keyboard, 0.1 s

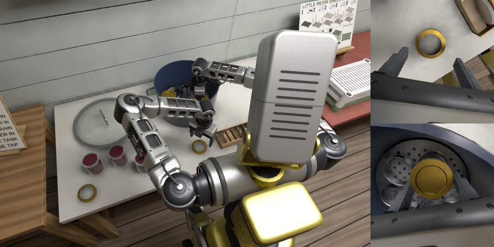R 86 819 740, 7 100 2, -8 2 -100, 73. L 87 847 524, 0 100 -1, 84 0 -55, 88. Base. Camera 931, 1 81 58, 100 -2 0

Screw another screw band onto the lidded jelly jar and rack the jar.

R> z15
